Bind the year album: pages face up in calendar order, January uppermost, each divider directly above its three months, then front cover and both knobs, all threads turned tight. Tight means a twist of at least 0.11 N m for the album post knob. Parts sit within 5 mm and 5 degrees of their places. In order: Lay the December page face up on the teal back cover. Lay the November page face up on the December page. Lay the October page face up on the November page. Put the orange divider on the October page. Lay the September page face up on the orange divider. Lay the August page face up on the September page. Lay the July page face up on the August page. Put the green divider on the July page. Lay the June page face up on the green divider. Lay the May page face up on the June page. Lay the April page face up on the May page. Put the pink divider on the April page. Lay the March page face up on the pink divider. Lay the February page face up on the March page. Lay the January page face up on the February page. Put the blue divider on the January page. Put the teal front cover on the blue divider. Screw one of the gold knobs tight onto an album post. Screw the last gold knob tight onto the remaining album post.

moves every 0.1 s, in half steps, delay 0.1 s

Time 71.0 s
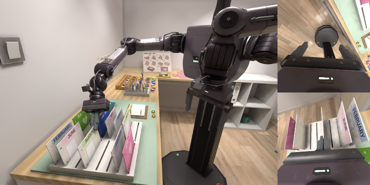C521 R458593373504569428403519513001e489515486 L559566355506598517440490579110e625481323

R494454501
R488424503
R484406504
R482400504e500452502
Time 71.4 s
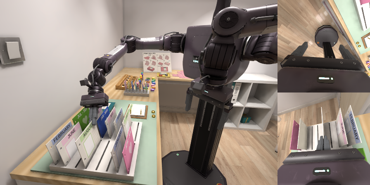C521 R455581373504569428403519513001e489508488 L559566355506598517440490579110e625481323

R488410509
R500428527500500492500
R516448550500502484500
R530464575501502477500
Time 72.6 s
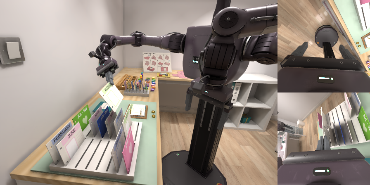C521 R473557420531561427424562519001e506506530 L559566355506598517440490579110e625481323

R548502602501502467500
R548508602501504467500
R548510602501504467500
R548516600503502467500
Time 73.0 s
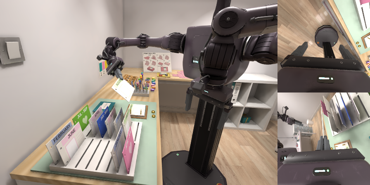C521 R483558443543552426442579522001e518510541 L559566355506598517440490579110e625481323

R545524596503502467500e527510518
R541540587502504465500
R536558576502504463500
R530578557502504463500
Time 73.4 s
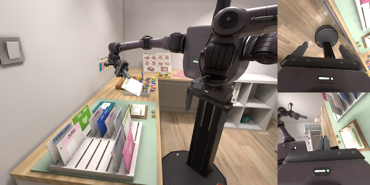C521 R492564463553540425465591524001e523511544 L559566355506598517440490579110e625481323

R520592534502504465500
R512598516503504467500
R505594505501504471500
R505572503502502481500
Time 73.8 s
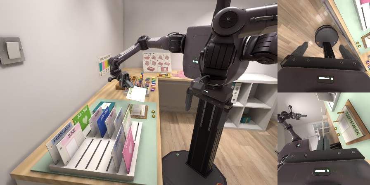C521 R495585469559525423492597525001e511512535 L559566355506598517440490579110e625481323

R505546503502500489500
R504524501501502494500
R504512499
hold
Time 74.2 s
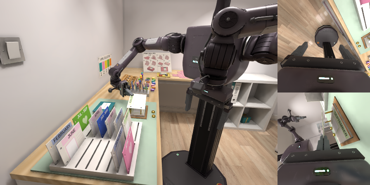C521 R496594469561520423501597525001e509515532 L559566355506598517440490579110e625481323

hold
hold
hold
hold
R501496498
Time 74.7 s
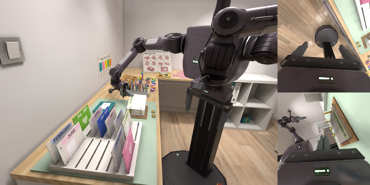C521 R496595469560520423500597525001e509515532 L559566355506598517440490579110e625481323

hold
hold
hold
R502502501
R505508503
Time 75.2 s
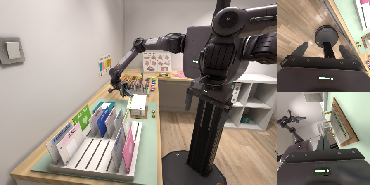C521 R496595469560520423500597525001e509515532 L559566355506598517440490579110e625481323

R504514501
R502520500
R502524501
R502524501
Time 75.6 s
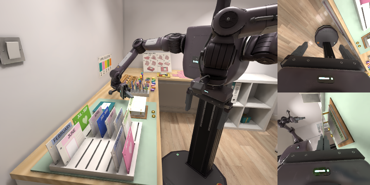C521 R496599469560520423500597525001e508517530 L559566355506598517440490579110e625481323

R502524500
R502522500500500500539
R504512499
hold
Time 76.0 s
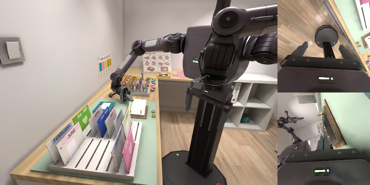C521 R496604469561520423501597525007e507520529 L559566355506598517440490579110e625481323

hold
hold
hold
R500498502
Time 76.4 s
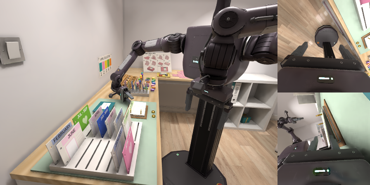C521 R496604469561520423500597525040e507520529 L559566355506598517440490579110e625481323

R496498509
R492498518
R486498528
R481498535
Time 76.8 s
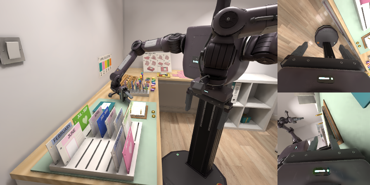C521 R494604473560520423500597525040e505519527 L559566355506598517440490579110e625481323

R483498533
R489498523
R496498511
hold
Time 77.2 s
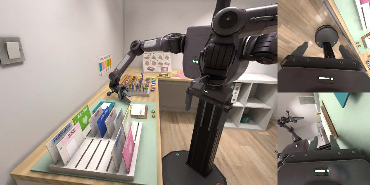C521 R491604478560520423500597525040e504519525 L559566355506598517440490579110e625481323

hold
R504494489501498506480
R504488474501498514500
R505480458500496525500
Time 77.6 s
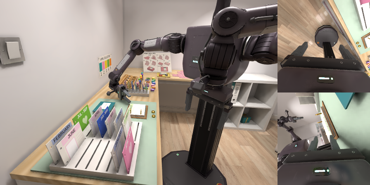C521 R491603476560523424495597526040e505517527 L559566355506598517440490579110e625481323

R504474446499496531500
R504470439498496535500
R504470437498496537500
R502470438498494537500
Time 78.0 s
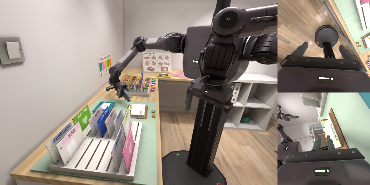C521 R491598463555538425470592524020e511513534 L559566355506598517440490579110e625481323

R502472438498494535500
R502474436498496535500
R502474436498496537500
R502474436498496537500
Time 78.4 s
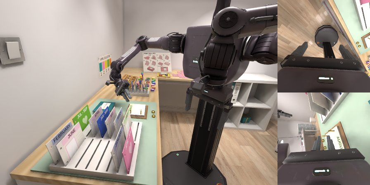C521 R491592449545551427445580522020e515511538 L559566355506598517440490579110e625481323

R502478438498496537500
R502480438500496535500
R502482436498496535500
R502484436498496537500
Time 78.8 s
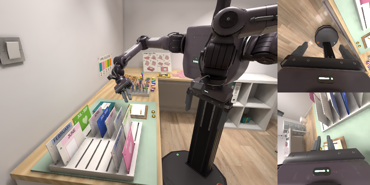C521 R491588435532561428424562519020e515511538 L559566355506598517440490579110e625481323

R500484436498496537500
R502484436498494537500
R502486438498494535500
R500486438500496535500
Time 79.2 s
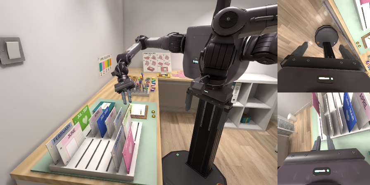C521 R490585421517568428409539515020e511510534 L559566355506598517440490579110e625481323

R500486445499498533500
R500488457498498525500
R502494473500498516500
R503496485500498508500
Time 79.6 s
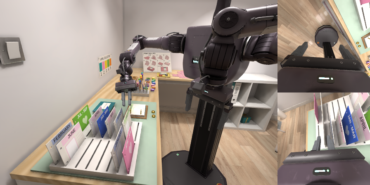C521 R489583411505570429403521513020e507510530 L559566355506598517440490579110e625481323

R503496493499500504500
hold
hold
hold
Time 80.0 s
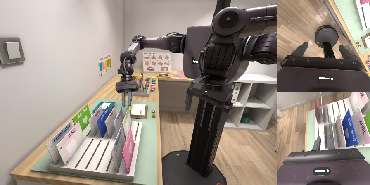C521 R490583410504570428403519513020e506510529 L559566355506598517440490579110e625481323

hold
hold
R502500501
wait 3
R502508501
R504520501
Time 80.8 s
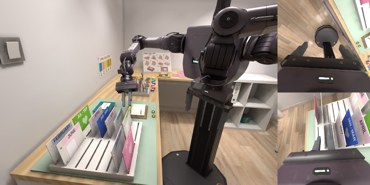C521 R490584410504570428403519513020e506511529 L559566355506598517440490579110e625481323

R508534500500498500500
R510540500
R510534500
R508524500
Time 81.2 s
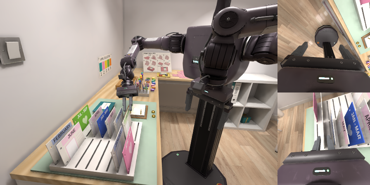C521 R491592410504570428403519513020e505512527 L559566355506598517440490579110e625481323

R506512501
hold
hold
R502498500500500500480
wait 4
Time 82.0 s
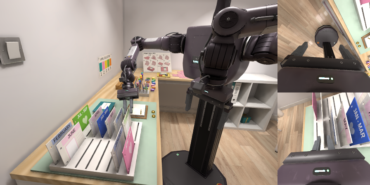C521 R491593410505570428403519512020e504513527 L559566355506598517440490579110e625481323

hold
hold
hold
hold
hold
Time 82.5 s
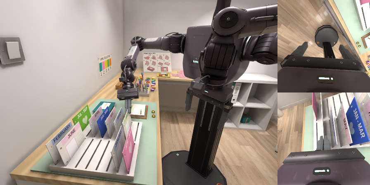C521 R491593410504570428403519513001e504513527 L559566355506598517440490579110e625481323

R498478500
R494454501
R488428503
R484408504
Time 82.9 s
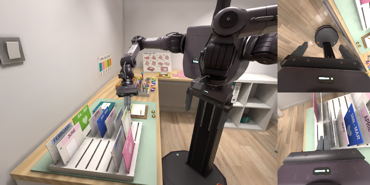C521 R489584410504570428403519513001e506511529 L559566355506598517440490579110e625481323

R484402502
R486412503
R493438512501500494500
R498462525501502485500
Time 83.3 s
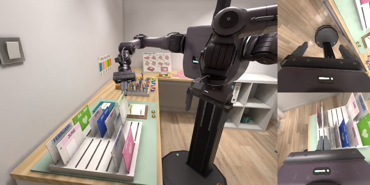C521 R486566412506570429403521513001e509508532 L559566355506598517440490579110e625481323

R503486540501502477500
R510504553501504469500
R514516562500504465500
R514518562500504463500
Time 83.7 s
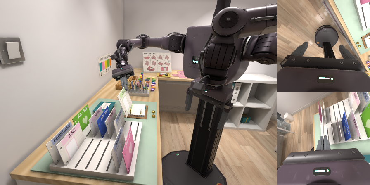C521 R488566423519567428410541515001e514509538 L559566355506598517440490579110e625481323

R512518563502504463500
R512518563502504463500
R514518562502506463500
R514518562502504463500
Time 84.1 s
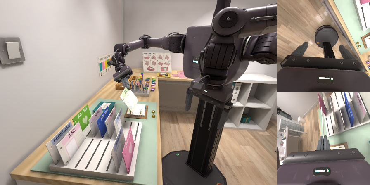C521 R490570437534560428426565519001e520509542 L559566355506598517440490579110e625481323

R514518562502504463500
R512516561502504463500
R512516561502504463500
R512518561502504465500
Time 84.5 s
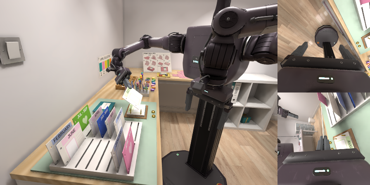C521 R493574450548548427449583521001e521509543 L559566355506598517440490579110e625481323

R512518561502504465500
R512520559502504463500
R511526555502504463500
R511536549502504463500
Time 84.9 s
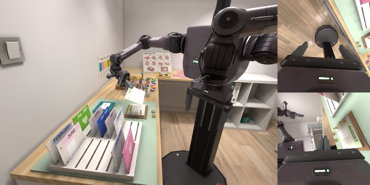C521 R495579464557534425475594523001e518510541 L559566355506598517440490579110e625481323

R510550535502504465500
R507560521501504471500e450524452
R504554509501502479500e461520458
R505540503501500485500
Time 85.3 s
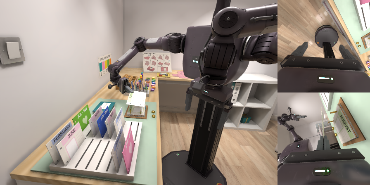C521 R496591469561521424498597524001e509514532 L559566355506598517440490579110e625481323

R504524501500500492500
R504512501
hold
hold
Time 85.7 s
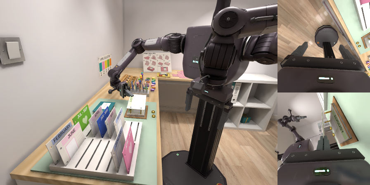C521 R496595469562518424501597524001e507516529 L559566355506598517440490579110e625481323

hold
hold
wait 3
R503500497500502500500
R505506497
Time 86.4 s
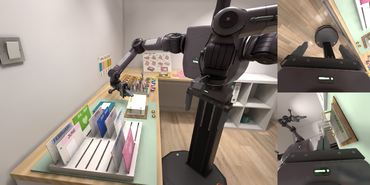C521 R496595469561518423501597524001e507516530 L559566355506598517440490579110e625481323

R504514499
R502518500
R502522500
R504522499
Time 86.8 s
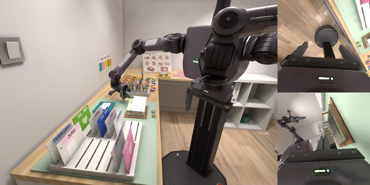C521 R496599469561518423502597524001e507519529 L559566355506598517440490579110e625481323

R504522499
R502520500500500500535
R502510500
R504502499
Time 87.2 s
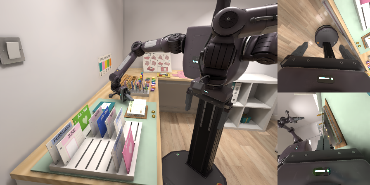C521 R496604469561518423502597524001e506521527 L559566355506598517440490579110e625481323

hold
hold
hold
R500498502
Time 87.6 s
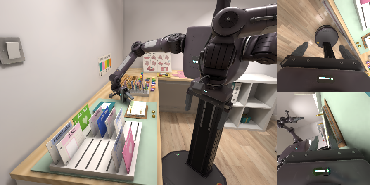C521 R496604469561518423502597524036e506521527 L559566355506598517440490579110e625481323

R496498509
R492498518
R484498530
R480498537
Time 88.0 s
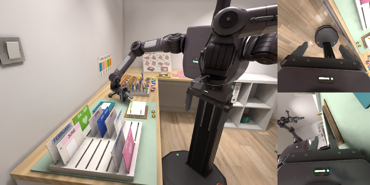C521 R494604473561518423502597524036e504521525 L559566355506598517440490579110e625481323

R483498533
R489498523
R494498512
hold
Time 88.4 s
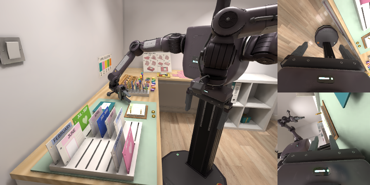C521 R491604478561518423502597524036e502520523 L559566355506598517440490579110e625481323

hold
hold
R496492491501500506484
R485484479501498514500
R469474462500498525500
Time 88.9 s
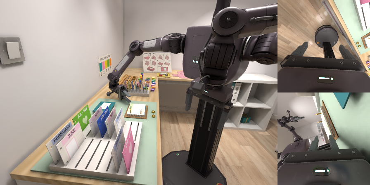C521 R489603477561520423499597525036e503518524 L559566355506598517440490579110e625481323

R460468450499496533500
R454466445498496535500
R452464441498496537500
R450464444498496537500
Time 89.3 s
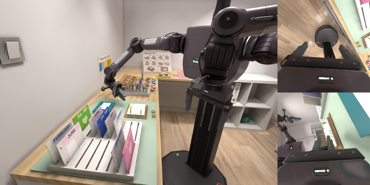C521 R480597466556534425475594524020e504513526 L559566355506598517440490579110e625481323

R450464444498496537500
R450470442498496537500
R450472442498496537500
R450474442500496537500
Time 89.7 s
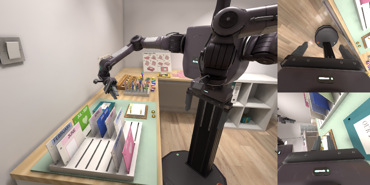C521 R468590454547549426448583522020e503510525 L559566355506598517440490579110e625481323

R450478444500496537500
R450480444498496537500
R450484442498496537500
R450488442498496537500
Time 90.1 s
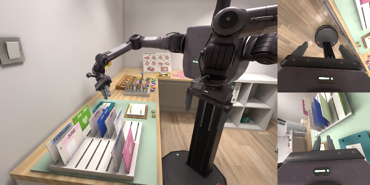C521 R456586441534560428427565519020e500509521 L559566355506598517440490579110e625481323

R448490442498496537500
R448492444498496537500
R450492444498496537500
R452492443500496535500
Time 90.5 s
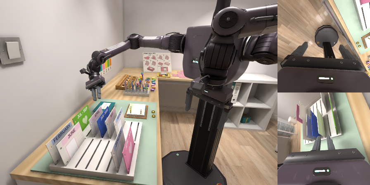C521 R444584428519567428411542516020e496508514 L559566355506598517440490579110e625481323

R453492449499496533500
R464492461498498525500
R480494476498500517500
R491496488500500510500
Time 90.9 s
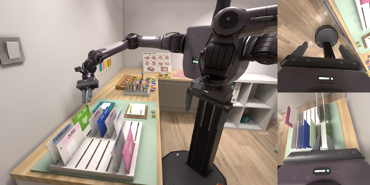C521 R434583419506569428403522513020e494508509 L559566355506598517440490579110e625481323

R496496493
R500498498500500502500
hold
hold
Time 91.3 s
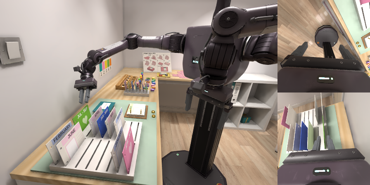C521 R433583417504569428403519513020e494508508 L559566355506598517440490579110e625481323

hold
hold
R506506499
R508518500
R510532500
